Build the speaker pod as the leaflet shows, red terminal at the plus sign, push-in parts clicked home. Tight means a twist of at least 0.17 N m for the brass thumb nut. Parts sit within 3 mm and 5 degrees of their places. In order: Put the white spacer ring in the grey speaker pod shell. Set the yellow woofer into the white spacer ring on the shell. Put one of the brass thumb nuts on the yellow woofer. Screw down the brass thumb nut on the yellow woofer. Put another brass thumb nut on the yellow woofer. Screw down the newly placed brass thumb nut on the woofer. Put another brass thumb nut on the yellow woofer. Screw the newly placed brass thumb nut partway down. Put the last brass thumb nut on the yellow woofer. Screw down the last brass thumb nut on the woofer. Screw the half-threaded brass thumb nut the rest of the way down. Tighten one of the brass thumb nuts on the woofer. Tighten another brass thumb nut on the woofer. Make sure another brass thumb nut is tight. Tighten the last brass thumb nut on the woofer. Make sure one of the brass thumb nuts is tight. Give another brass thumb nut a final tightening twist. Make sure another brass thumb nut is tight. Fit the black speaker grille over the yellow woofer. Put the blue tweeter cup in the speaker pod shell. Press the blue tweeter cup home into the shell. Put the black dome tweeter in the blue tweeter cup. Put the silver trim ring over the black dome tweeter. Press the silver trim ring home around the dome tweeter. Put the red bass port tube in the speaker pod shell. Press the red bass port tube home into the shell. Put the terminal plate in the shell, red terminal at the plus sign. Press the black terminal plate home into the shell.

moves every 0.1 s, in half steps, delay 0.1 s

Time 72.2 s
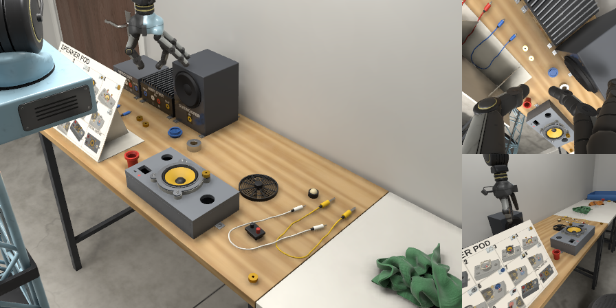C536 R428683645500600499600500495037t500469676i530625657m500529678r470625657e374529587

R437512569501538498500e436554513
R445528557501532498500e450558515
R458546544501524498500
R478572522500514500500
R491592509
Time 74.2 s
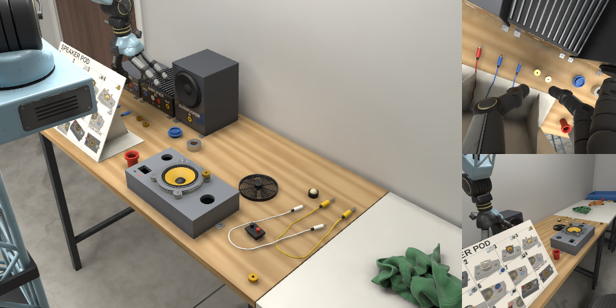C536 R410709659508600501588493454037t500469676i530622659m500529678r470625657e355559593

R491568500499506515500e542540519
R498574499500502513500e540548518
R498572499501500512500
R501574498501500512500
R504568500500496509500i500502498
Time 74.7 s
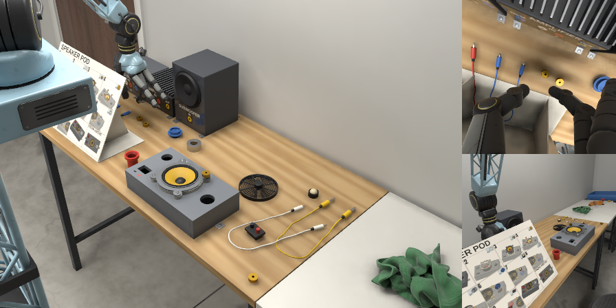C536 R408727659497600500587502451037t500469676i530623659m500529678r470625657e365571598

R513560497500488504500
R513546497502482501500
R515536496501480498500
R513524497501484498500
Ri500503497
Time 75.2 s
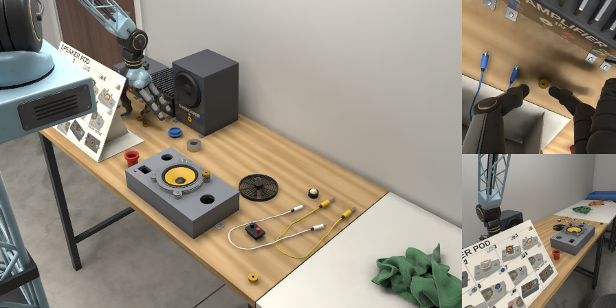C536 R411739659496600499593503463037t500469676i530623659m500529678r470625657e372580599

hold
hold
hold
R507510499499496497500
R513520497501492494500
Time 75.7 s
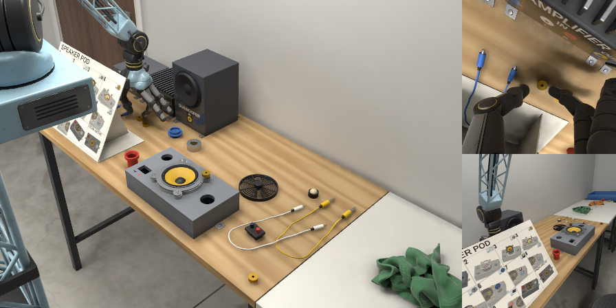C536 R412740659497600499594503465037t500469676i530622659m500529678r470625657e372581599

R509528496e491528500
R504526497t500502500i500502498m500498500
R499518497500498500500t500505500m500494500
R503508499t500508500m500491500
R499504502500500500500t500504500m500497500
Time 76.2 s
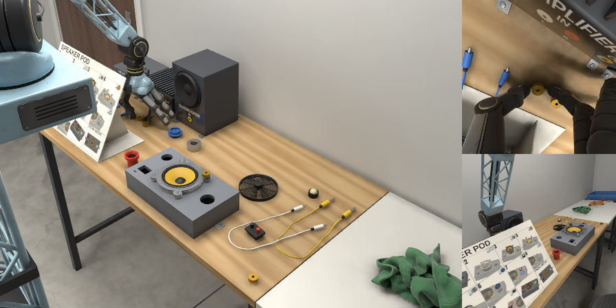C536 R414744658499600499595500468029t500473676i530621660m500526678r470625657e371586599

Rt500505499i500502498m500493498r500498502
Rt500509497i500498501m500486495r500493506
Rt500511496i500494505m500482494r500493506
Ri500493506m500485495r500492506
R501502498i500494504r500492506
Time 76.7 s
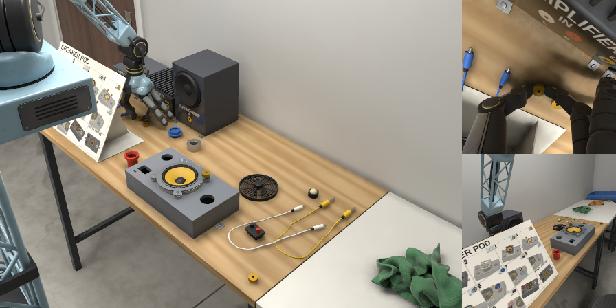C536 R413744658499600500595501468019t500477675i530615666m500520676r470618663e371586599

Ri500495504r500492506
Ri500495503r500492505
Ri500494504r500492505
R501500498r500492505
R501498498i500495503r500492505
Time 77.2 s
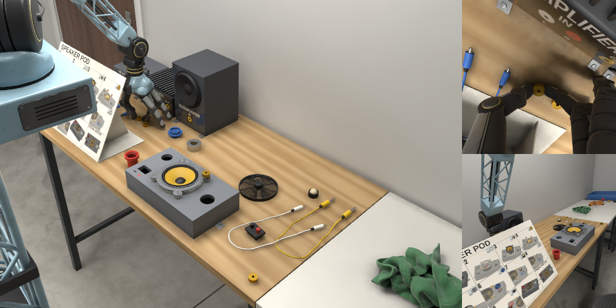C536 R413745658499600500595501468019t500477675i530606671m500520677r470606671e371586599

R501490498500502500500i500498501r500492504
R498480499500508500500
R495470502500518500500i500498501r500496502
R489466499499528502500r500496502
R489458499499536502500
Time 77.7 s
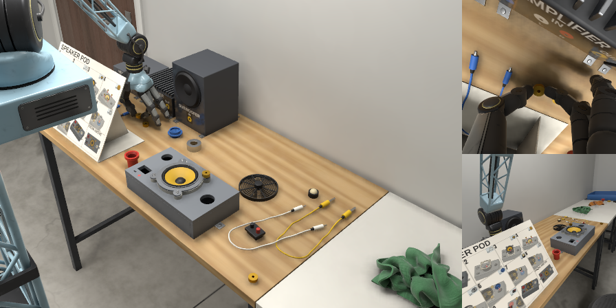C536 R412740658499600500590501457019t500477675i530602673m500520677r470597676e369581599

R495446497499538502500
R502430492499534502500i500498501
R509414491499528502500e482434491
R515406487499524502500
R519406485498520499500
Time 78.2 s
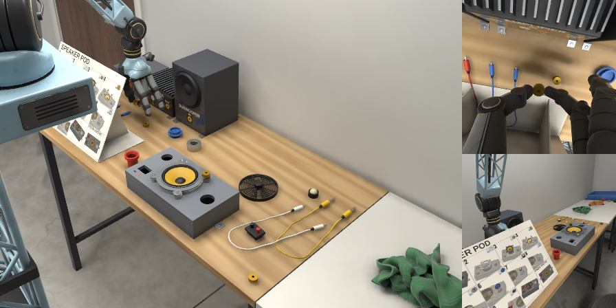C536 R413722657497600501575503434019t500477675i530601674m500520677r470595677e365566597

R529416474498516499500
R545430455497512501500
R563452433e531440491
R572476420499498502500e543452495
R575492412500494500500e553462497
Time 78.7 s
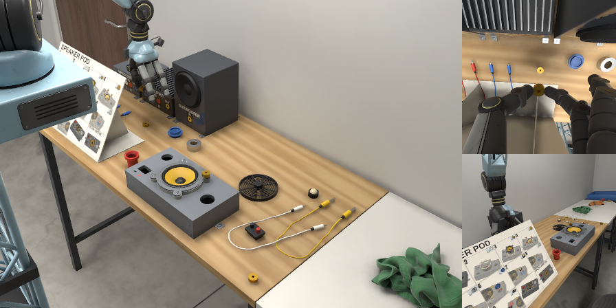C536 R425706644497600501569503428019t500477675i530600674m500520677r470595677e370550594

R577496413500492500500e566464497
R579496410500490500500e569466496
R575498408500488500500
R566500403500484500500
R561502401500480500500
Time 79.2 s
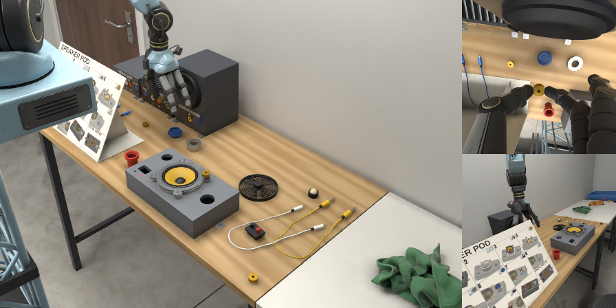C536 R443706622497600501576503435019t500477675i530600674m500520677r470595677e388541593

R555504395500474500500e584468484
R547506394501468498500e586468480
R538506394501464498500e591468474
R532506395501464498500e600468470
R530508399500464500500
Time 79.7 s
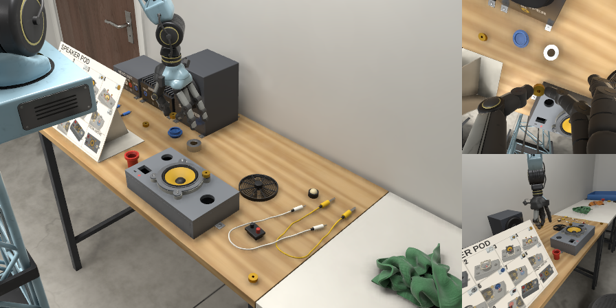C536 R455708595498600501591502458019t500477675i530600674m500520677r470595677e412532587

R528508409500466500500
R526508417501468498500
R524508425501470498500e596486456
R522508428500474500500e559500476
R519510431500476500500e508518506
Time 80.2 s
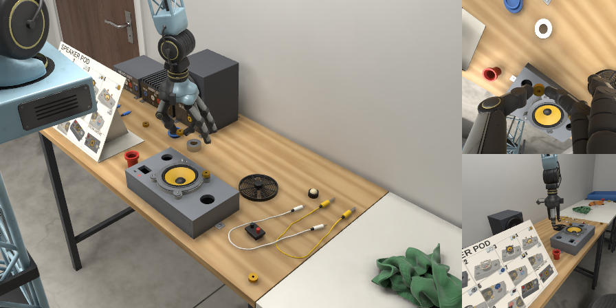C536 R462710574499600500599501483019t500477675i530600674m500520677r470595677e436528577

R515516438500478500500e480534526
R513532448501480498500e481550533
R512542463500486500500e492556530
R508544479e496552525
R501532494500498500500e496538518
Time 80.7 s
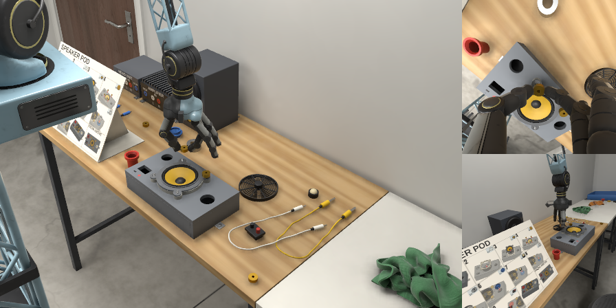C536 R465718563498600500600502497019t500477675i530600674m500520677r470595677e434539584

R498516499e496520509
Re496504503
hold
hold
R492500498499500497500
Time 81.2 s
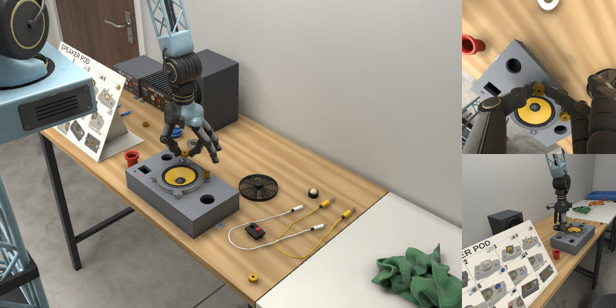C536 R465720563499600500600501497019t500477675i530600674m500520677r470595677e433541585

R487500496498500495500
R487502494
R493506496499500497500
R499510497
R500512500
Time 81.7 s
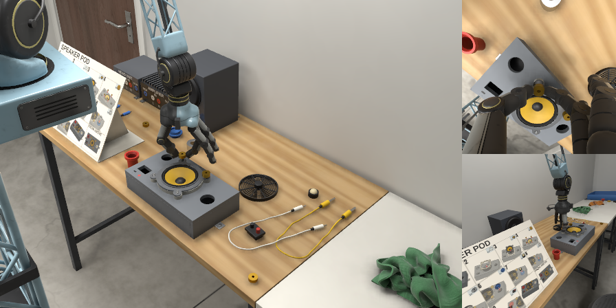C536 R463721562501600499600499497019t500477675i530600674m500520677r470595677e428544587

hold
R500502500
hold
hold
hold
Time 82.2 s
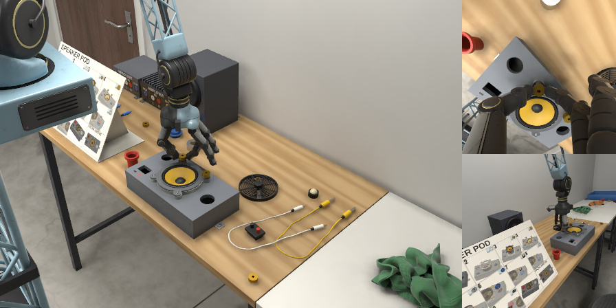C536 R463722562501600499600499497019t500477675i530600674m500520677r470595677e428545588

R500500500t500505499m500493498
R500502500t500499500m500499500
Rm500501500
hold
R500496500502500501500t500499500m500501500
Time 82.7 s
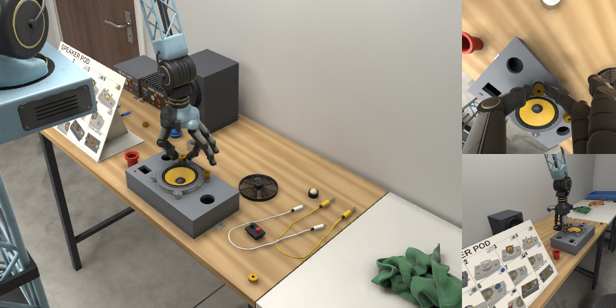C536 R463722562501600499600499497022t500476675i530600674m500522677r470595677e428545588

R501496498
R502496496
hold
hold
hold
R500502522
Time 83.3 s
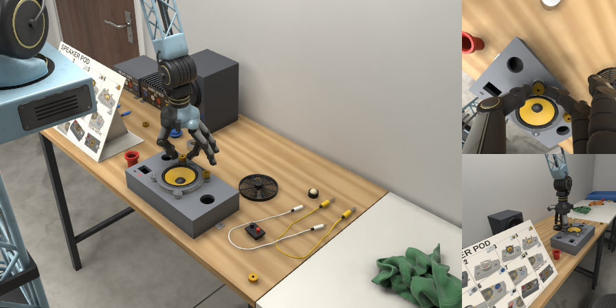C536 R463721562501600500600499497024t500475675i530600674m500522677r470595677e428545588

R496504545
R482504549
R470502528t500499500i500511493m500502500r500514493
R477498484t500498500i500515491r500519490
R495496444t500498501i500519487m500503501r500518489
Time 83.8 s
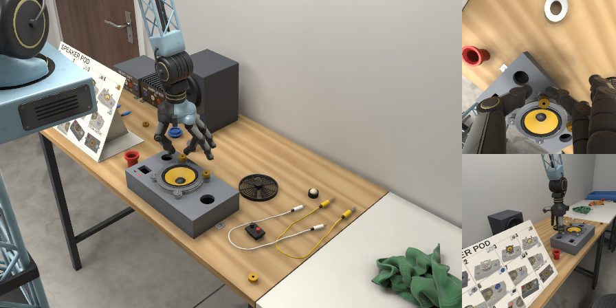C536 R458722568501600500600499497025t500474675i530609669m500523677r470606671e426543588

R500494424i500513490r500512491
R499492421499502502500i500508493r500509493
R525492450t500499500i500504496m500491498r500509493
R560498483i500503497
R556506521i500503498m500499500r500504497
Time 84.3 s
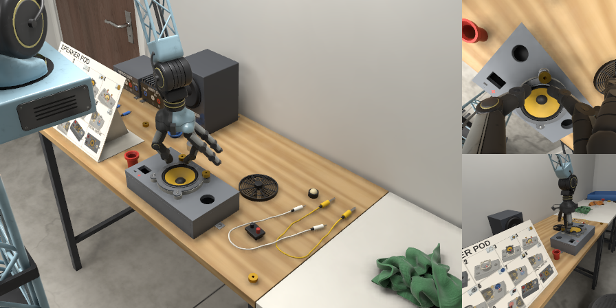C536 R464720555501600500600499497029t500473676i530622659m500525678r470622659e429546588

R521508551r500502498e530486484
R499506573i500501499
R503506589r500502498
R480508562t500507499r500503497
R443504521
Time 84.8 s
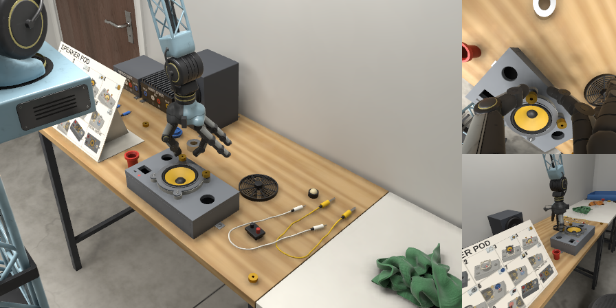C536 R466722570500600500600500497031t500471676i530624657m500525678r470622660e433543585

R443496471t500502500
R474494440r500504496
R500494424
R501494422
R523492449m500491498r500503497
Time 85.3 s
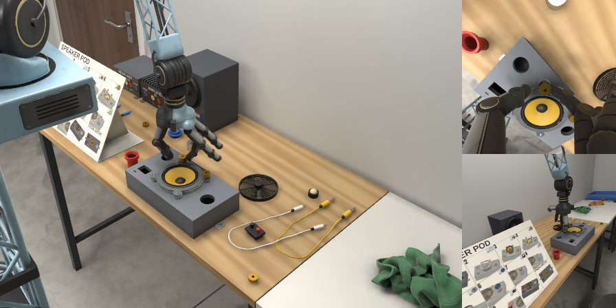C536 R459721557500600500600500497033t500473676i530624657m500529679r470622660e424546589

R557496484m500496499
R558504522
R524510550m500501500
R500508572
R499508591r500503497
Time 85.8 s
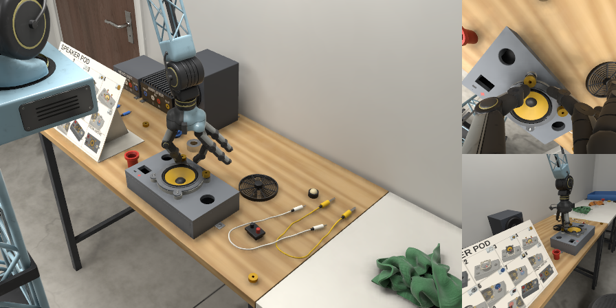C536 R465721562500600500600500498035t500467677i530624657m500525678r470621660e433544586

R481510564
R445504521t500504499
R443494471r500503497
R474492440
R499494426t500499500r500503497
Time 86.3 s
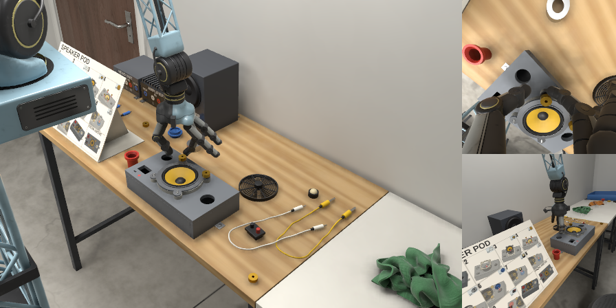C536 R458722566501600501600499497034t500472676i530624657m500530679r470619662e425544589

R501494422t500499500m500495499r500503497
R524494447m500491498r500503497
R557498484r500507494
R557506524m500499500
R524508550t500501500r500508493
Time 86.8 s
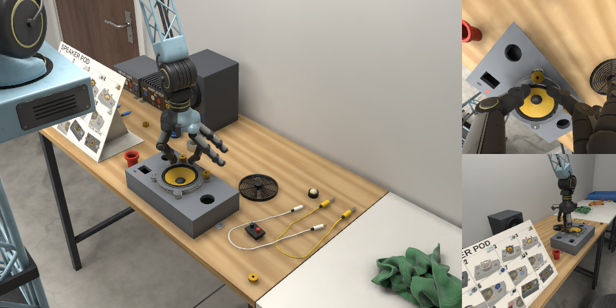C536 R467721557500600500600500497030t500472676i530624657m500525678r470622660e431546587

R500506572r500503497
R501506588
R480508562t500508499
R444504519t500505499
R443496471t500501500
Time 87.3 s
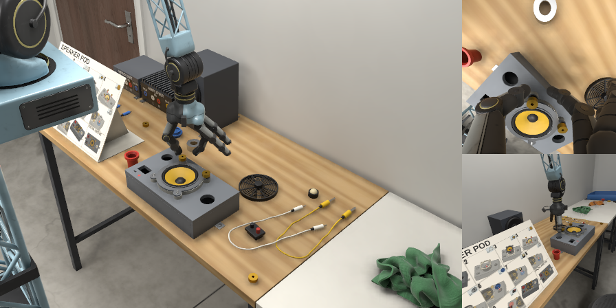C536 R462723570500600500600500497029t500473676i530624657m500525678r470625657e429544587

R474494440
R499494426
R502492420
R524492447m500491498
R557496484m500496499
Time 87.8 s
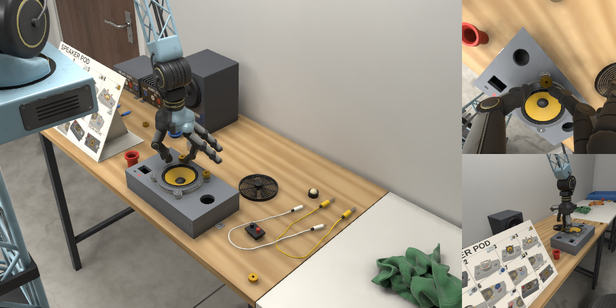C536 R460720555501600500600499497030t500473676i530624657m500526678r470625657e424547590

R555506523
R524510550m500501500
R502506572
R503506589t500503499
R479508564t500507498
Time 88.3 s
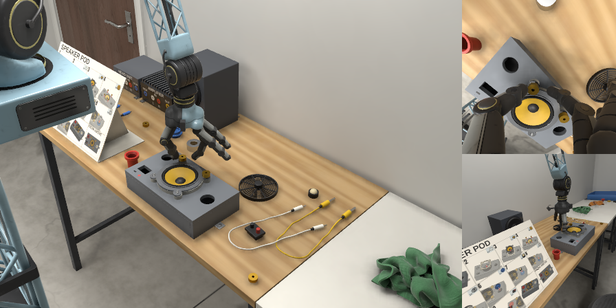C536 R466722567500600500600500497034t500469677i530624657m500526678r470625657e432544586

R442504518
R443496471
R476494441t500501500
R501494427t500500501
R502494420m500496499
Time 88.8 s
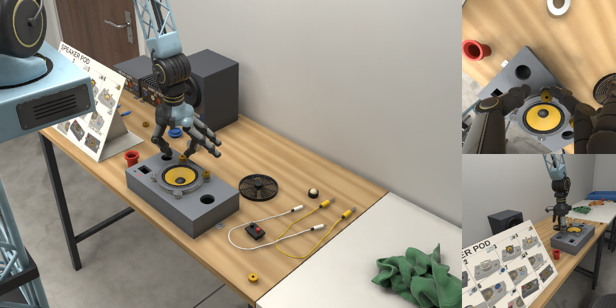C536 R459722562501600500600499497037t500473676i530624657m500533680r470625657e423546590

R524494447m500491498
R557496484m500495499
R555504523m500499500e541494485
R524508550
R500508572t500500499
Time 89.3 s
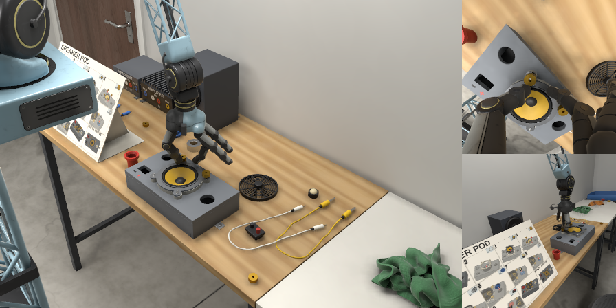C536 R467721558500600499600500497032t500469677i530624657m500525678r470625657e429547588

R505506589
R499508555t500507498
R475504505
R466494465t500501500
R482490451
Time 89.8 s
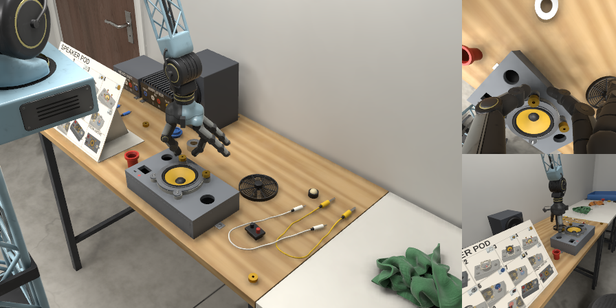C536 R463722566500600500600500497029t500472676i530624657m500525678r470625657e427545588

R500494464
R503498481
hold
hold
hold
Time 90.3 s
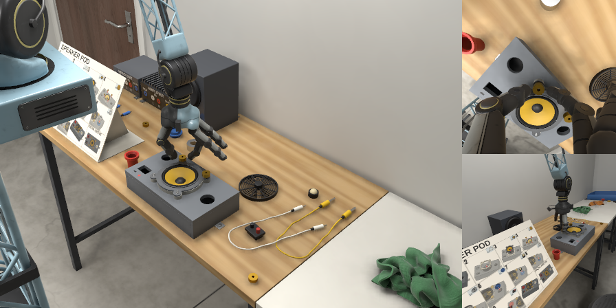C536 R463721562500600500600500497030t500472676i530624657m500525678r470625657e426546589

R501506521
R495510542500498500500
R479508547
R470502528
R479498485
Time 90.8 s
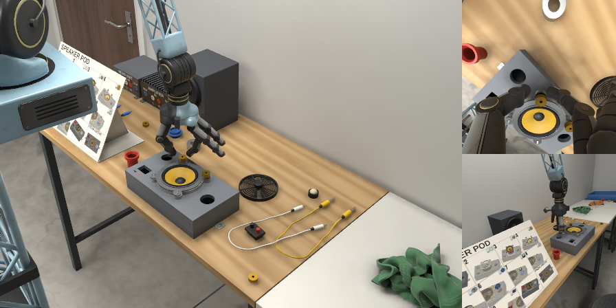C536 R459723569500600500600500498030t500472676i530624657m500525678r470625657e424545589

R496496445
R500494424
R498492423
R525492450m500491498
R561496481m500492498
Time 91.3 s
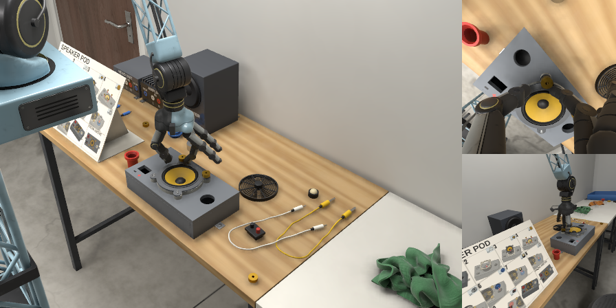C536 R460721556501600500600499498032t500472676i530624657m500527679r470625657e422548591

R557504520m500498499
R522508549
R499506573m500501500
R500506589
R480508562t500507499
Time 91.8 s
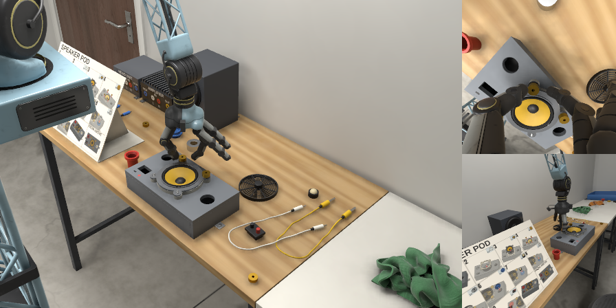C536 R466722567500600500600500498033t500469676i530624657m500525678r470625657e429546588

R444504519
R443496471t500502500
R474494440
R500494424
R502494420
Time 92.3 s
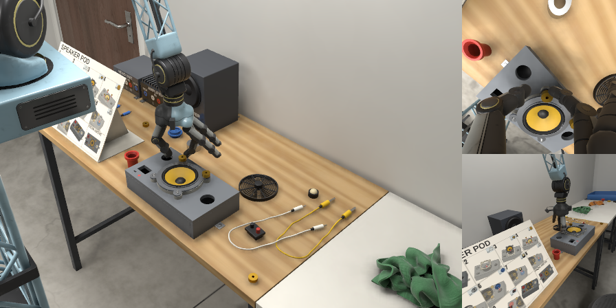C536 R459722562501600500600499498037t500473676i530624657m500533679r470625657e421547591

R524492447m500491499
R558496482m500494499
R556506521m500499500
R524510550
R499506573
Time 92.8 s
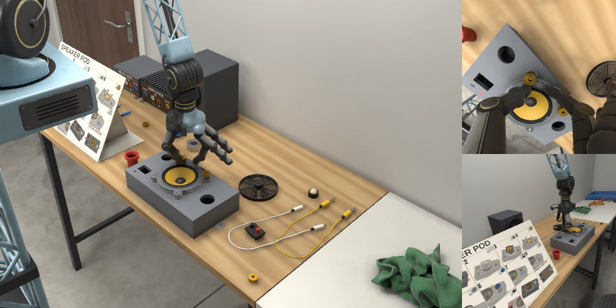C536 R467722557500600499600500498031t500471676i530624657m500525678r470625657e429547588

R501508592
R481508564
R444504519t500504499e444500519
R441496470e443508520
R474494440e468518515
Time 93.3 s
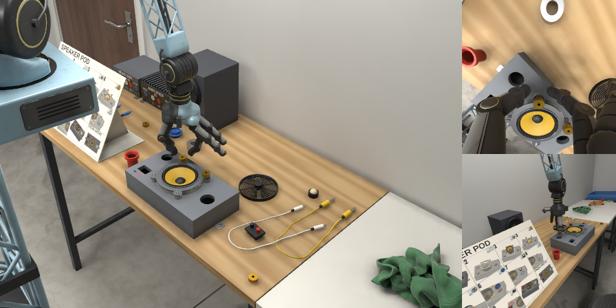C536 R458723568500600500600500498030t500472676i530624657m500525678r470625657e422546590

R499494426e487522509
R502492420m500496499e491518509
R524492447m500491498
R558496482
R556506521m500498500
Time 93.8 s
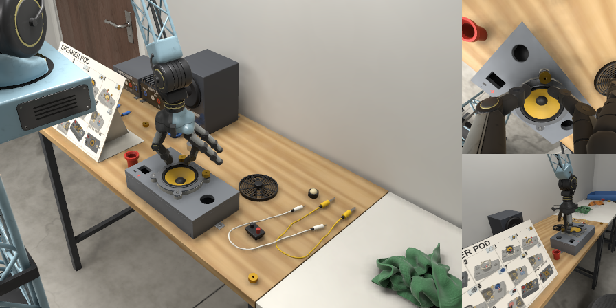C536 R463721555501600500600499498030t500472676i530624657m500525678r470625657e424549591

R524510550
R500508572
R500508589t500502500
R480508566
R443502521t500504499
